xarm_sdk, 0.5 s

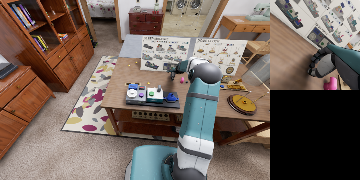R 741 -74 15, 0 0 -100, 99 -13 0, 30, tips 15 24 124, 24 69 125, 6 69 125. Base. Head 7 50. Camera 17 182 653, 64 8 -76, 12 -99 0
arm.set_servo_cartesian([741.5, -73.6, 15.1, -179.8, -0.1, 82.4])
arm.set_gripper_position(265)
arm.move_thumb(14.9, 24.4, 124.3)
arm.move_index(23.7, 69.2, 125.3)
arm.move_middle(6.2, 69.4, 124.9)
base.move(0.0, 0.0, 0.0)
head.move(6.7, 49.6)

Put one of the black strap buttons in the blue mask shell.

arm.set_servo_cartesian([741.5, -73.5, 15.7, -179.8, -0.1, 82.4])
arm.set_gripper_position(111)
arm.move_thumb(15.0, 33.3, 124.3)
arm.move_index(23.7, 58.9, 125.3)
arm.move_middle(6.2, 61.2, 125.0)
head.move(6.9, 49.6)
